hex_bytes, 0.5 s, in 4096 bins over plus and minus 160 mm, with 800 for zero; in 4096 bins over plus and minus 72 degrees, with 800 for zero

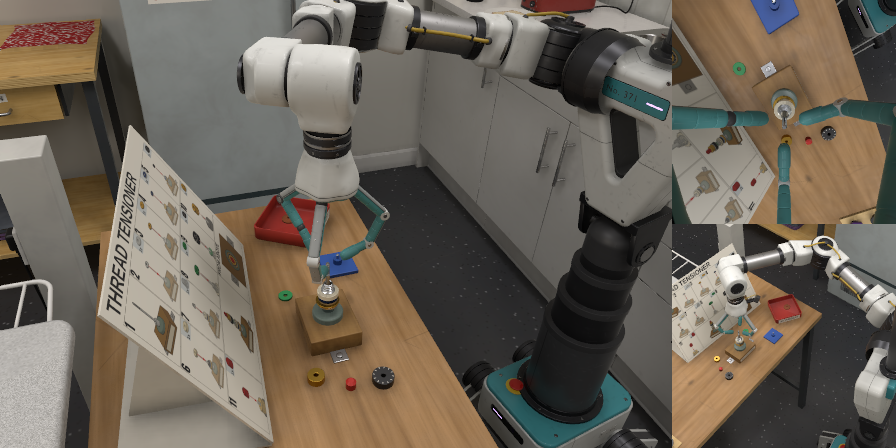R -8 527 613, 0 100 0, 75 0 -67, 38, tips 0 -25 167, 22 13 167, -23 13 168. Camera 640, 1 58 81, 100 -1 0

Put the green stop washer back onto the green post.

82B4438F2800800800C76800800800800800800800800800
